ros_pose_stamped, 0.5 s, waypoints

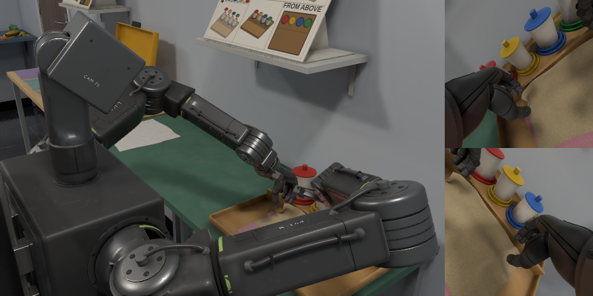R 592 -92 61, 0 0 -100, 97 25 0, 31, tips 13 18 104, 17 60 105, 3 63 106, -10 63 103, -23 62 92. L 588 89 60, 0 0 -100, -100 1 0, 30, tips 13 -18 104, 18 -60 105, 3 -61 105, -11 -60 102, -23 -62 92. Base. Camera -103 -595 645, 53 74 -41, 81 -59 0
right_pose: {position: {x: 0.5924, y: -0.0923, z: 0.0608}, orientation: {x: -0.611, y: -0.792, z: 0.000, w: 0.001}}
right_gripper: {position: 0.0312}
right_thumb: {thumb_x: 0.0127, thumb_y: 0.0179, thumb_z: 0.1045}
right_index: {index_x: 0.0174, index_y: 0.0599, index_z: 0.1054}
right_middle: {middle_x: 0.0029, middle_y: 0.0635, middle_z: 0.1059}
right_ring: {ring_x: -0.0104, ring_y: 0.0631, ring_z: 0.1027}
right_little: {little_x: -0.0232, little_y: 0.0620, little_z: 0.0921}
left_pose: {position: {x: 0.5882, y: 0.0890, z: 0.0601}, orientation: {x: 0.705, y: -0.709, z: -0.003, w: 0.000}}
left_gripper: {position: 0.0299}
left_thumb: {thumb_x: 0.0128, thumb_y: -0.0180, thumb_z: 0.1045}
left_index: {index_x: 0.0178, index_y: -0.0604, index_z: 0.1053}
left_middle: {middle_x: 0.0034, middle_y: -0.0606, middle_z: 0.1051}
left_ring: {ring_x: -0.0105, ring_y: -0.0601, ring_z: 0.1023}
left_little: {little_x: -0.0232, little_y: -0.0623, little_z: 0.0919}
base: {forward: 0.0000, left: 0.0000, turn_left: 0.000}

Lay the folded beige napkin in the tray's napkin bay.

right_pose: {position: {x: 0.5665, y: -0.0930, z: 0.1155}, orientation: {x: -0.611, y: -0.792, z: 0.002, w: 0.000}}
right_gripper: {position: 0.0297}
right_thumb: {thumb_x: 0.0126, thumb_y: 0.0173, thumb_z: 0.1049}
right_index: {index_x: 0.0173, index_y: 0.0598, index_z: 0.1054}
right_middle: {middle_x: 0.0029, middle_y: 0.0605, middle_z: 0.1050}
right_ring: {ring_x: -0.0104, ring_y: 0.0609, ring_z: 0.1027}
right_little: {little_x: -0.0231, little_y: 0.0620, little_z: 0.0921}
left_pose: {position: {x: 0.5621, y: 0.0893, z: 0.1162}, orientation: {x: 0.706, y: -0.709, z: -0.003, w: 0.000}}
left_gripper: {position: 0.0301}
left_thumb: {thumb_x: 0.0125, thumb_y: -0.0174, thumb_z: 0.1046}
left_index: {index_x: 0.0178, index_y: -0.0606, index_z: 0.1050}
left_middle: {middle_x: 0.0032, middle_y: -0.0610, middle_z: 0.1049}
left_ring: {ring_x: -0.0105, ring_y: -0.0601, ring_z: 0.1022}
left_little: {little_x: -0.0232, little_y: -0.0622, little_z: 0.0920}
base: {forward: -0.0001, left: 0.0000, turn_left: 0.000}
